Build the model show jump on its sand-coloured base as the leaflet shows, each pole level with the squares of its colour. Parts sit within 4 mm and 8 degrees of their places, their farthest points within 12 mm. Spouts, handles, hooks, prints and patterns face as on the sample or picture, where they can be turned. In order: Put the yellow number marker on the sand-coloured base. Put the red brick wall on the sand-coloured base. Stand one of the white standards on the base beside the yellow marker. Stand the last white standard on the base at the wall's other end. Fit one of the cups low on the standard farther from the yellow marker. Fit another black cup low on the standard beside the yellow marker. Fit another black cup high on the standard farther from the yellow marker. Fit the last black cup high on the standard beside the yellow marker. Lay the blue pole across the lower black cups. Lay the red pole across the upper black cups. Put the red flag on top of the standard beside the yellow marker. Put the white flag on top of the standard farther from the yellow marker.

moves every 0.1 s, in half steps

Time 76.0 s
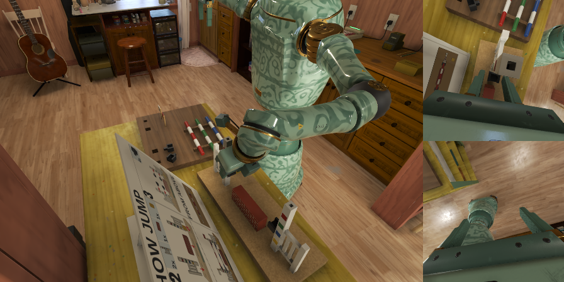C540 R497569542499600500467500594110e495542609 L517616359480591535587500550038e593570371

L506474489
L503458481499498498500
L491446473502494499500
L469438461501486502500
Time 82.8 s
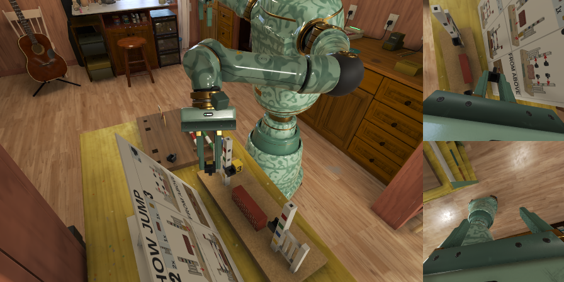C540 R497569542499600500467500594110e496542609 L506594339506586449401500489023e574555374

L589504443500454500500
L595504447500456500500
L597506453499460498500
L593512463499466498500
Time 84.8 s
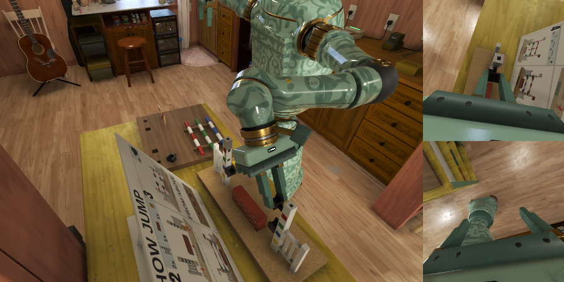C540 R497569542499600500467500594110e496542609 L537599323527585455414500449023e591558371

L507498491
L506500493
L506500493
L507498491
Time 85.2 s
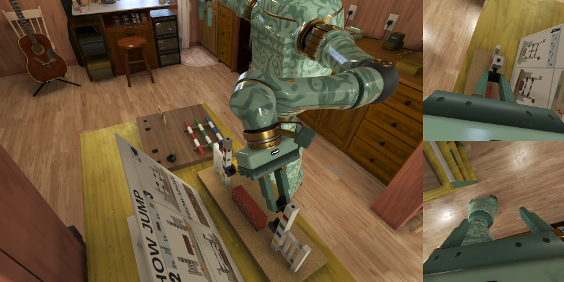C540 R497569542499600500467500594110e496542609 L538599321527585455414500449023e591558371

L507498491503500501500
L507500491
L507500491
L509502490
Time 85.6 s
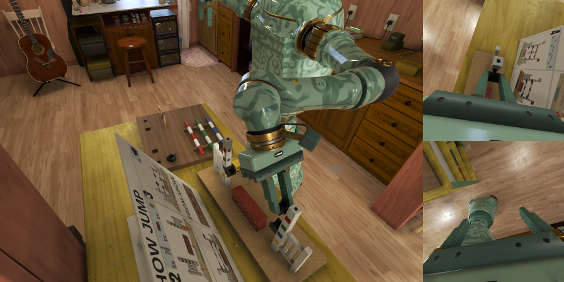C540 R497569542499600500467500594110e496542609 L539599319526586456414501449023e592558371

L507502491501500502500
hold
hold
hold
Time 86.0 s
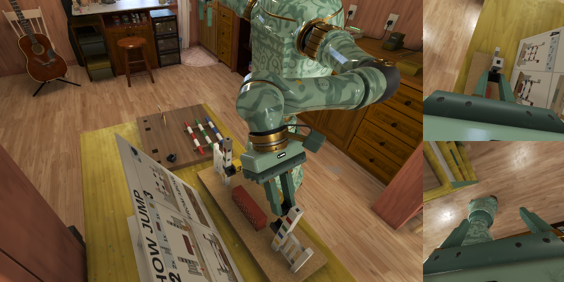C540 R497569542499600500467500594110e496542609 L540598318525586456414500449023e592558371

L501506502499500498500
L500508504497500497500
L497508508497500497500
L496508506497500497500
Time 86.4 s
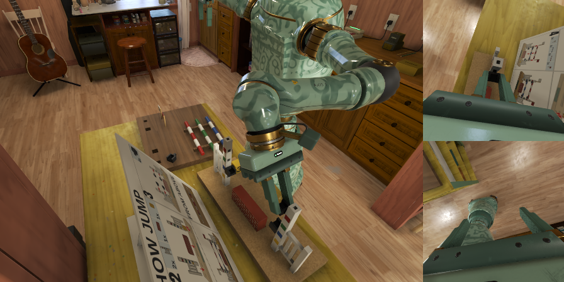C540 R497569542499600500467500594110e496542609 L539599320527585454414500449023e592558371

L499506503
hold
L502504499
hold
L502500499500500500500
hold
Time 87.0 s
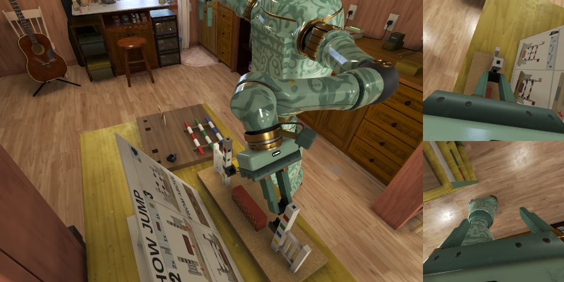C540 R497569542499600500467500594110e496542609 L539599320528584454414500450023e592558371

hold
hold
L500500500500500500515
hold
hold
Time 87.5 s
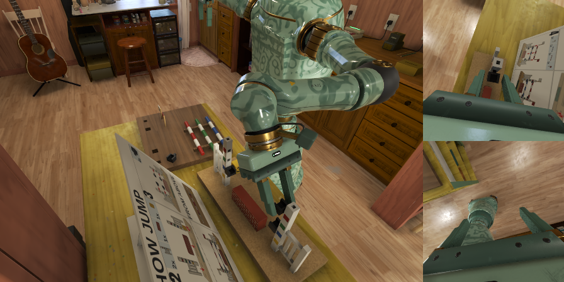C540 R497569542499600500467500594110e496542609 L539599320528584454414500449038e592558371

hold
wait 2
L495486509500500500520
L492472516503502501500
L489466520503508501500
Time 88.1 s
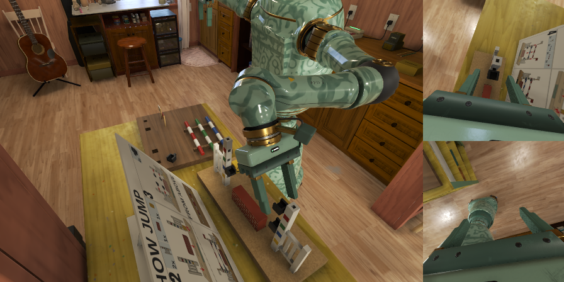C540 R497569542499600500467500594110e496542609 L538597321527585454413500450058e591557371

L490468517501516502500
L497474508501532502500
L503482503503548501500
L509488496505562502500
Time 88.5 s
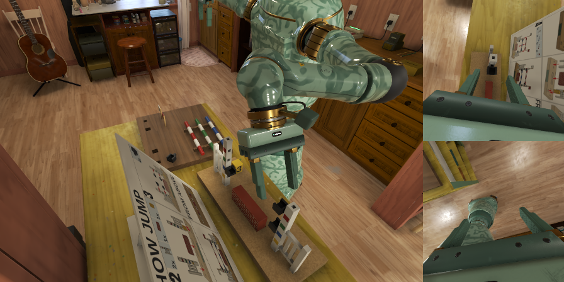C540 R496569542499600500467500594110e496542609 L537591324515585450405500470058e597557371

L512492493505568502500
L514492492507572501500
L510492494507574501500
L511492495506574500500
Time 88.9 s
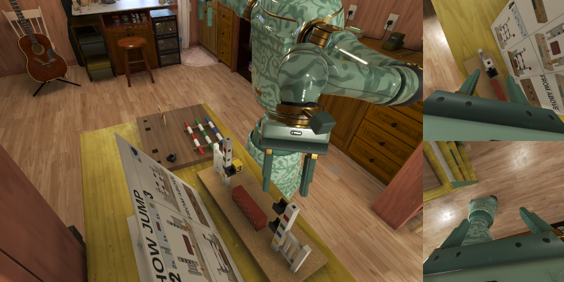C540 R497569542499600500467500594110e496542609 L539590322489588453402499521058e611560372

L512492497506574500500
L514492496506574500500
L516494498506572498500
L518496497503566497500
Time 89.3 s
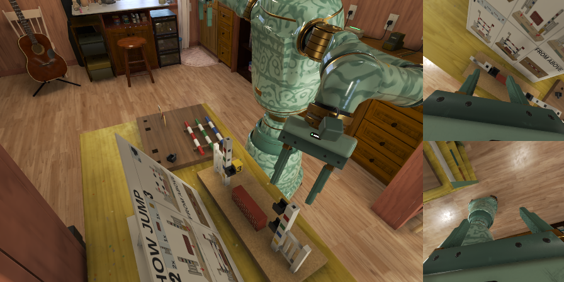C540 R497569542499600500467500594110e496542609 L542588321469590469426497567058e618561374

L517500495503556497500
L510508494502538499500
L502514495500522500500
L501510497499510498500
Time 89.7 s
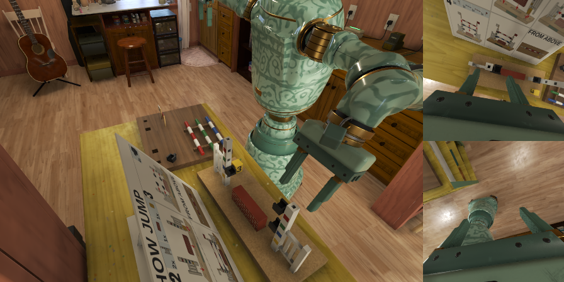C540 R497569542499600500467500594110e496542609 L544590320462590481449497586058e619561374

hold
L500500500500500500500
hold
hold
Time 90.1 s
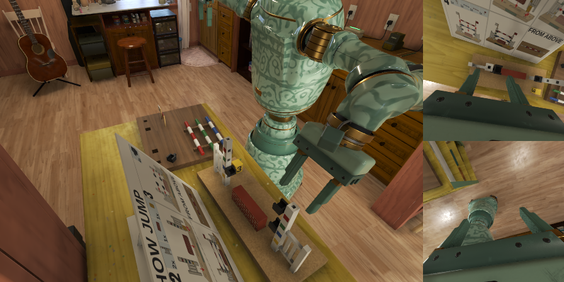C540 R497569542499600500467500594110e496542609 L544590320462591481450497587058e618561374

hold
L501498502
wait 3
L495512498
L489524494
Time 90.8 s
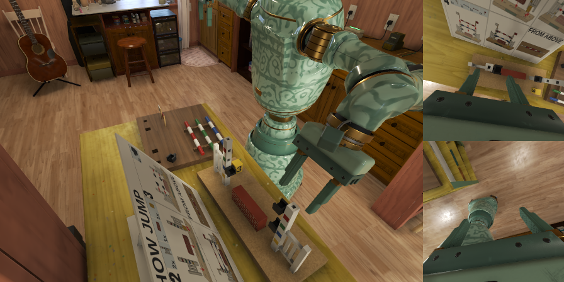C540 R497569542499600500467500594110e496542609 L543591320462591481450497587058e618561374

L484532494
L484532494
L489528494499500503500
L491524495
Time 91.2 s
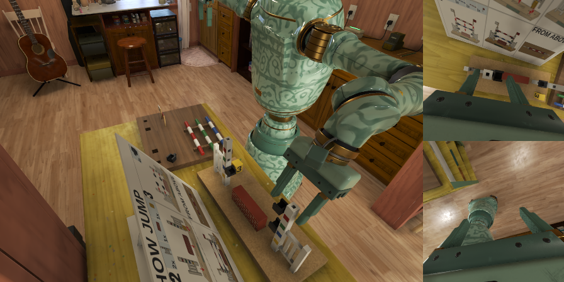C540 R497569542499600500467500594110e496542609 L540598318462591481450497587058e617562374

L492518497
L493514499
L497508499
hold
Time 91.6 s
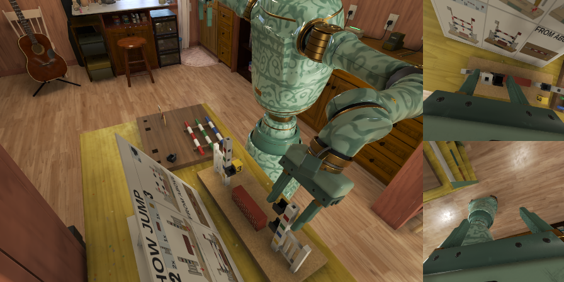C540 R497569542499600500467500594110e496542609 L539601317461590481450497587058e616562373

hold
L500498500500500500485
hold
hold
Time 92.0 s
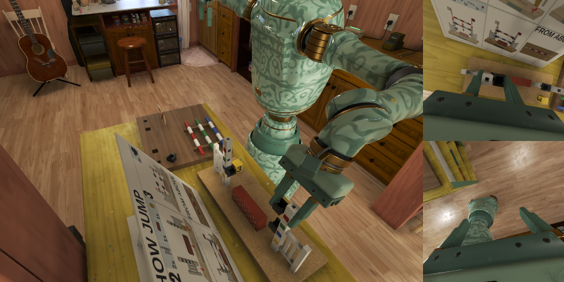C540 R497569542499600500467500594110e496542609 L539601317461590481450497587043e616562373

hold
L501500502500500500496
L502500499
L504500498500500500496
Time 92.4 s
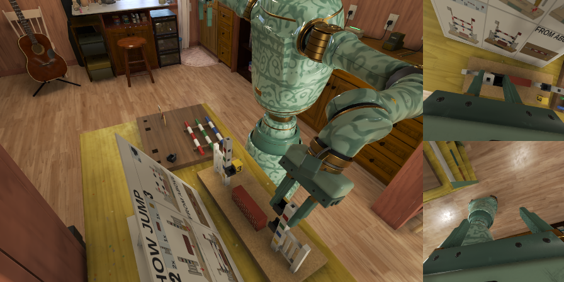C540 R497569542499600500467500594110e496542609 L539601317461590481450497587037e616562373

L503500497
L501500497500500500463
L500502500497500497500
L499504503494498496500
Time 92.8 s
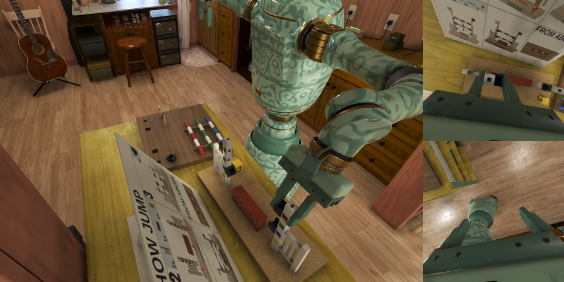C540 R497569542499600500467500594110e496542609 L539601317462590480450498587036e616562373

L499502503
hold
hold
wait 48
L502500499499500498522
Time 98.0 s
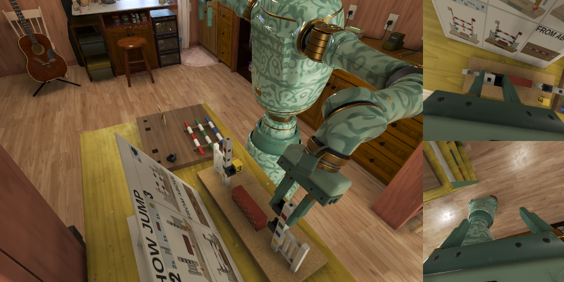C540 R497569542499600500467500594110e496542609 L538601318463590479450499586036e616562373

hold
hold
L501500502498500501500
hold
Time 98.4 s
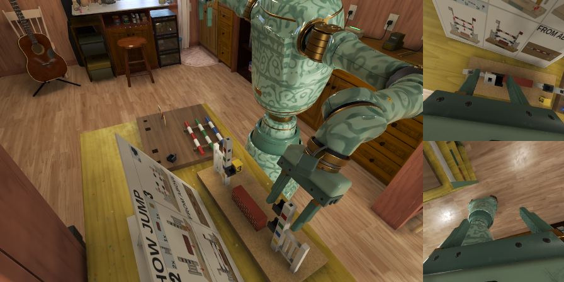C540 R497569542499600500467500594110e496542609 L539602318463590479450500586058e616562373

hold
L500498500
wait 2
L509482505
L517460510500502500500
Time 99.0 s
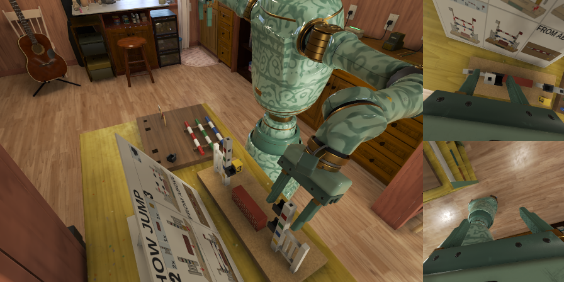C540 R497569542499600500467500594110e496542609 L539600318463590478450500586058e617562374

L527436519502508499500
L534422529501516497482
L536416544501528497500
L529418559500540496500
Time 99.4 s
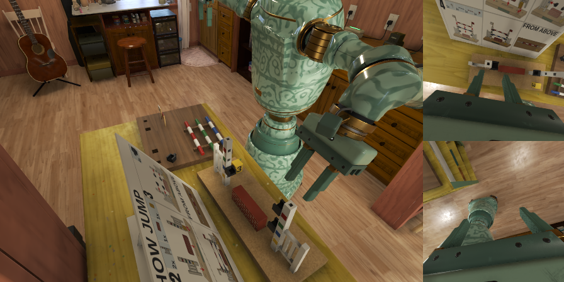C540 R497569542499600500467500594110e496542609 L545585324462591483460500592040e621561375

L505436574502546495500
L478454587502552495500
L453478589501556493500
L439494588501560493500
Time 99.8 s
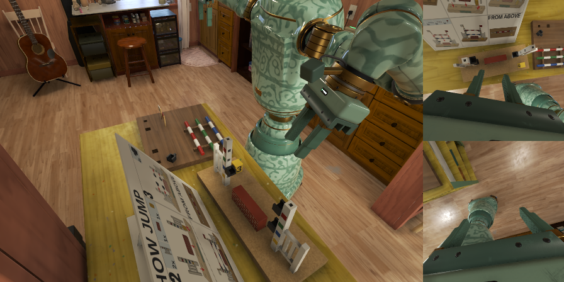C540 R497569542499600500467500594110e496542609 L542575340461592497494501600040e618560374

L433506582501564493500
L432514576500564494500e445486488
L432518572498564494500
L433518569498564494500
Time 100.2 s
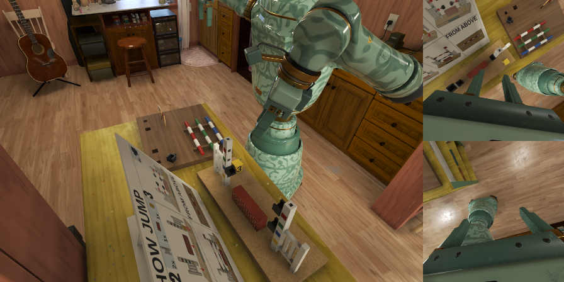C540 R497569542499600500467500594110e496541609 L528578357469594513540501592040e607558372

Re502502499 L434522565498564494500e429484495
L430524562496566495500
L433524558494566496500
L433528556494564496500
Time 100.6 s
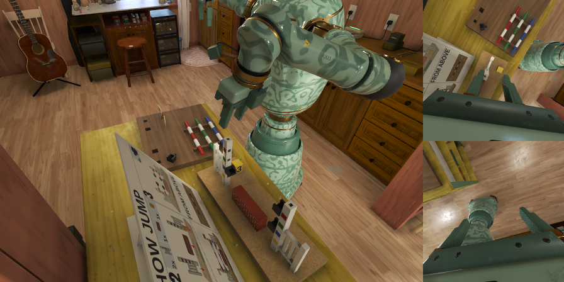C540 R496569542499600500467500594110e496542609 L514583370482596522578500563040e591555371

L431530553495564498500
L430532551495564498500
L427536548493564499500
L425542544494562500500
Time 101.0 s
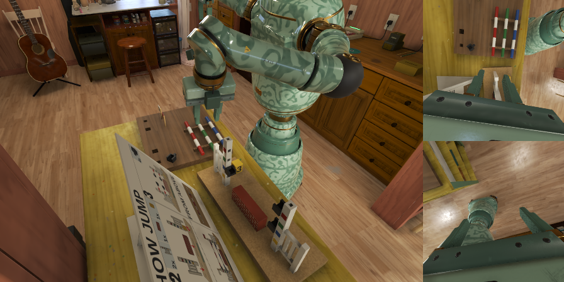C540 R497569542499600500467500594110e496541609 L499590381495597524598500520040e571556375

L423548539494560500500
L424554530492556501500
L423562517493554503500
L425570507495550504500
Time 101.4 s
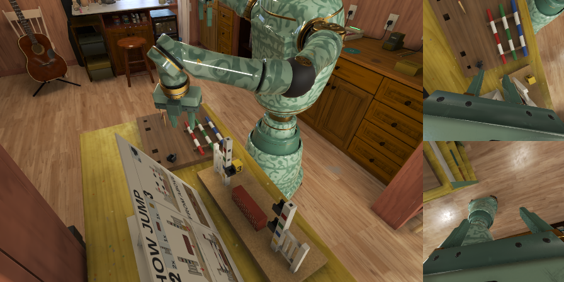C540 R497569542499600500467500594110e496541609 L484600387504598521598500483040e551561385

L436578497495544504500e423528558
L450578489494536502500e436526559
L468564485494522502500
L485546491497510503500
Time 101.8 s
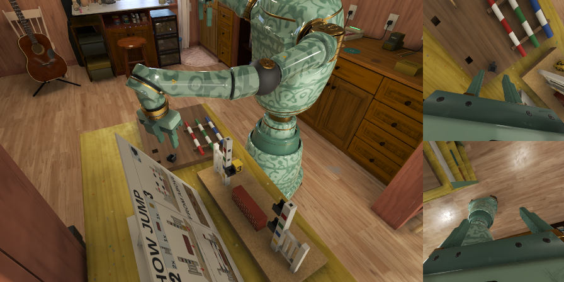C540 R496569542499600500467500594110e496542609 L472617387509598517588500453040e537567397

L495524493
hold
hold
hold
hold
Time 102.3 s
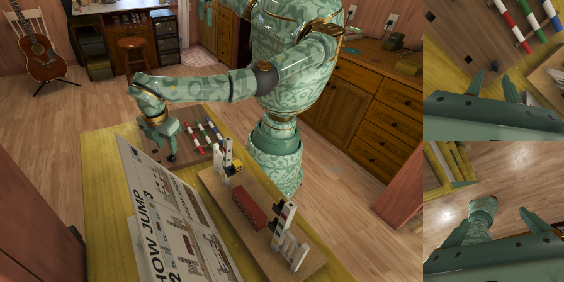C540 R497569542499600500467500594110e496542609 L471621386508598516588501452040e536569398

hold
hold
L503518503501500497500
L506536504
L508548508501498497500
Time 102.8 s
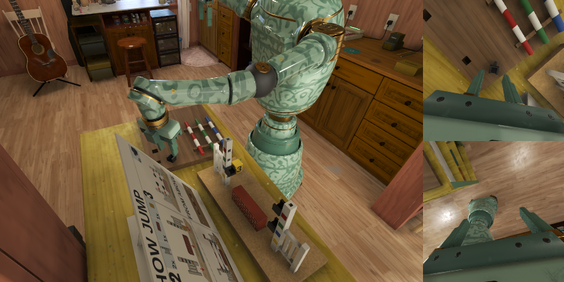C540 R497569542499600500467500594110e496542609 L471624386509598516588500452040e536571399

L508548508
L505540507
L502530506
L502514504
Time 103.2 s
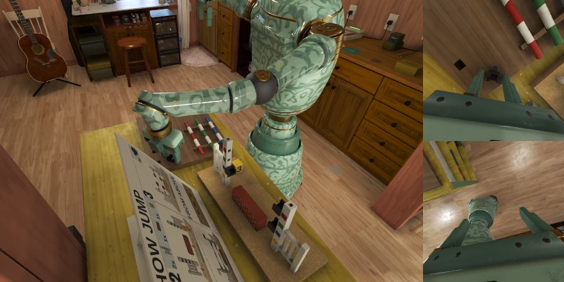C540 R497569542499600500467500594110e496542609 L472633388509598517588500452040e537575398

hold
hold
L500498500500500500460
hold
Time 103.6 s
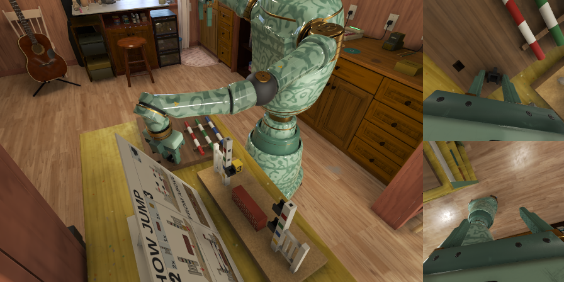C540 R497569542499600500467500594110e496542609 L472634388509598517588500452037e537576398

hold
hold
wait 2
L502480499
L503460501500498500500
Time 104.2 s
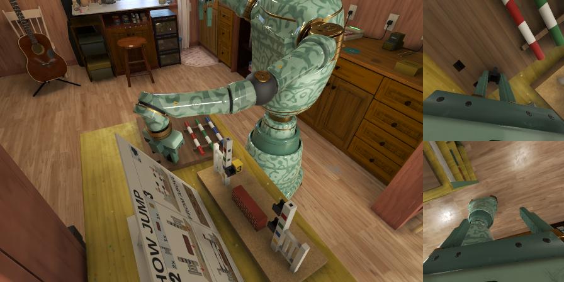C540 R496569542499600500467500594110e496542609 L472632388509598517588500452023e537575398

L501436502500492500500
L501420502500488500500
L502402499500482500500
L504394498500476500500
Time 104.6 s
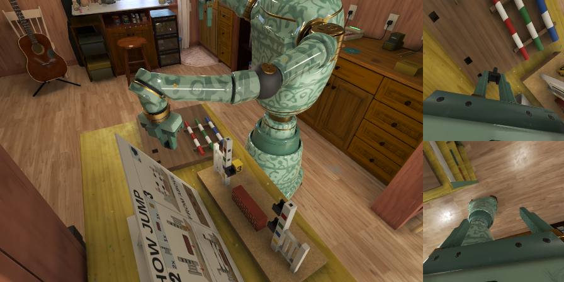C540 R496569542499600500467500594110e496542609 L472616388508598517592500460023e539568395

L509390496500474500500
L516392491500472500500
L524396484500470500500
L533400475500468500500e535438479
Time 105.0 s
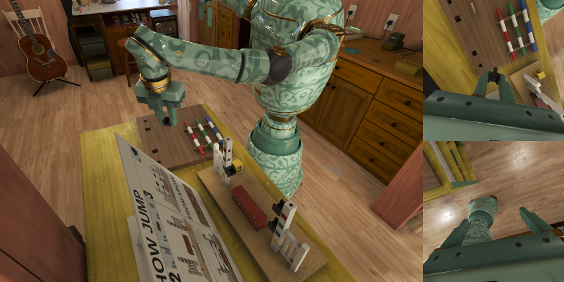C540 R497569542499600500467500594110e496542609 L475594386503598518598500480023e542556392

L549412467500466500500
L564424456500464500500
L575446447500466500500
L581462440500466500500
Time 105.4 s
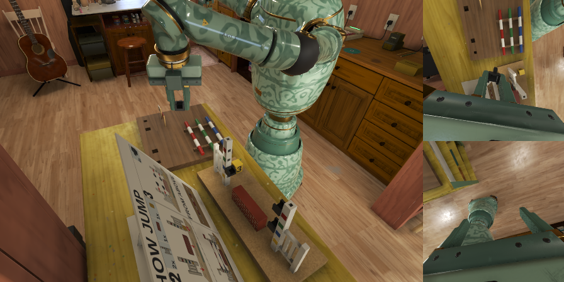C540 R497569542499600500467500594110e496542609 L487578377498599517600501505023e555547384

L587478438499466498500
L587492438499468498500
L587508438500468500500
L585524439500470500500
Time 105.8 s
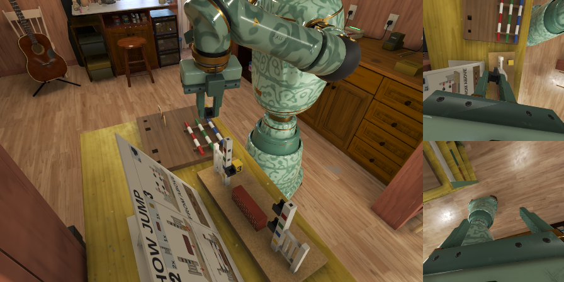C540 R497569542499600500467500594110e496542609 L505576364494599516596501529023e573547376

L576546444499472498500
L561566455499476498500
L540580470500480500500
L522582486500484500500
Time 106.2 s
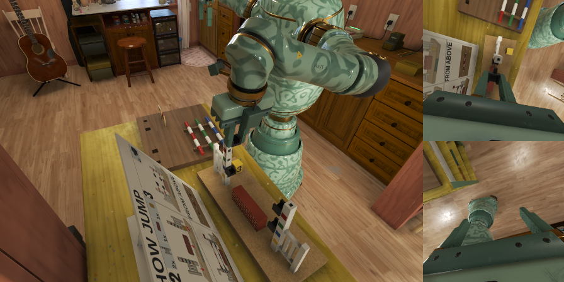C540 R497569542499600500467500594110e496542609 L518589354492599514589501546023e587555371

L508566499500490500500
L502546504
L500522504
hold
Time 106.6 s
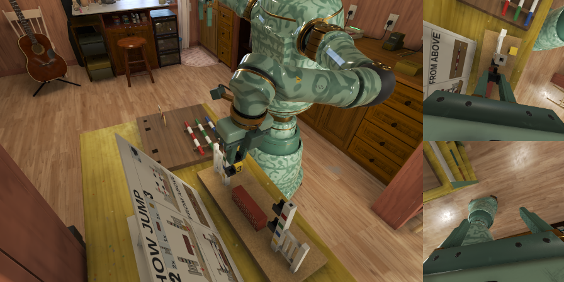C540 R497569542499600500467500594110e496542609 L519599354491599514587500550023e590559371

hold
L500498500
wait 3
L499500503
L499502507500498500500
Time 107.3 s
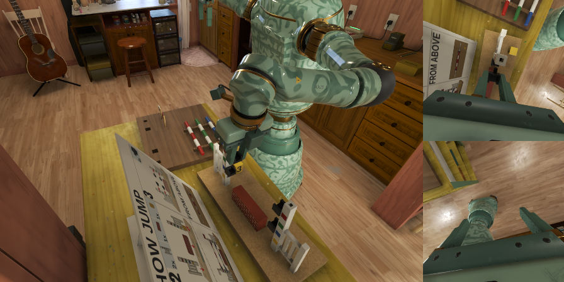C540 R497569542499600500467500594110e496542609 L518599354491599514587501550023e590559371

L498504510499498498500
L498504510
L498504510
L498502510502500499500
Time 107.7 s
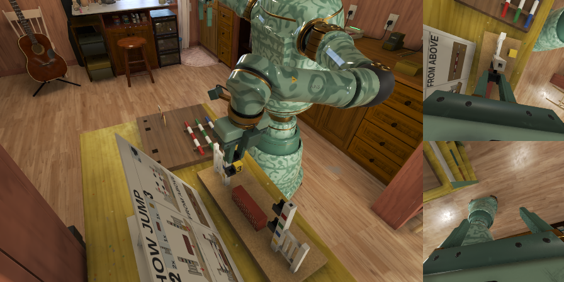C540 R497569542499600500467500594110e496542609 L518600356492599514586500550023e590560371

L496500510
L496500510
L496500510
L494500511498500501500
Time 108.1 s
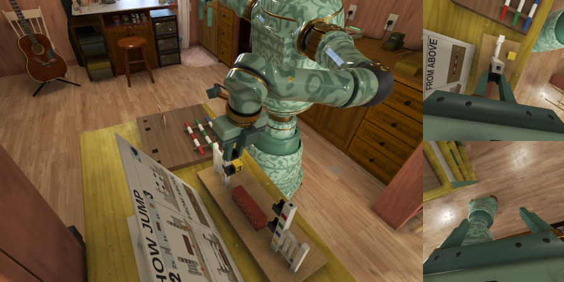C540 R497569542499600500467500594110e496542609 L517600358492599514586499551023e590560371

L494500511497500499500
L494502511
L495502513
L500500500
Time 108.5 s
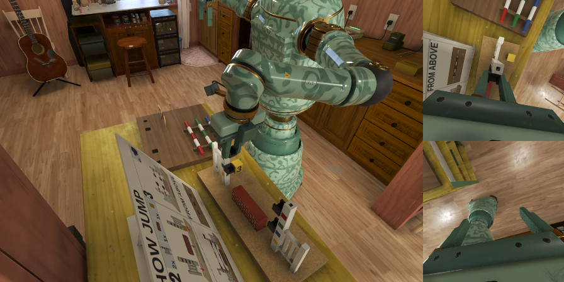C540 R497569542499600500467500594110e496542609 L516600359493599513586500551023e589559371

L502504495
hold
hold
hold
hold
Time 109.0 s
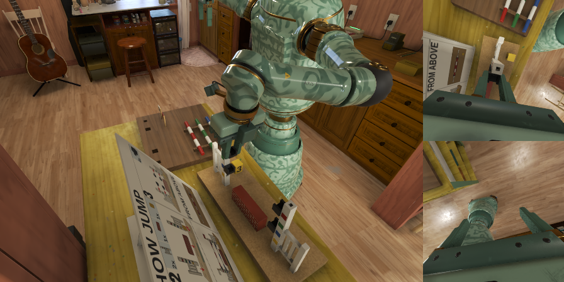C540 R497569542499600500467500594110e496542609 L516600359493599513586500551023e589559371

L503506497503500501500
L506508493503500503500
L507508491505500502500
L505506491505500502500
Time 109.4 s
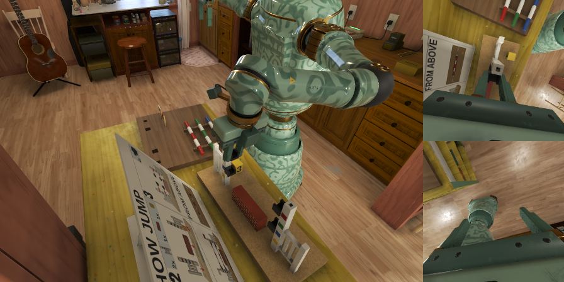C540 R497569542499600500467500594110e496542609 L517601357491598516586499551023e590560371

L503506492506500504500
L506504493506498504500
hold
L503504497500500500500
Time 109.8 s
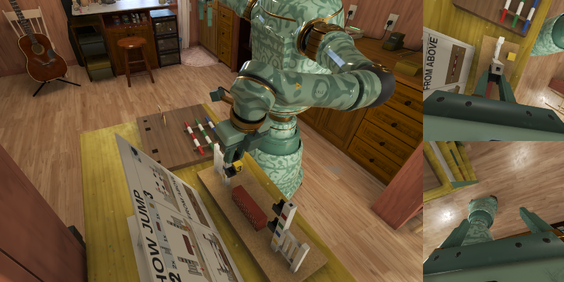C540 R497569542499600500467500594110e496542609 L518601356489597520586499551023e591560371

hold
hold
L500500500500500500500
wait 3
L502500499500500500515
hold
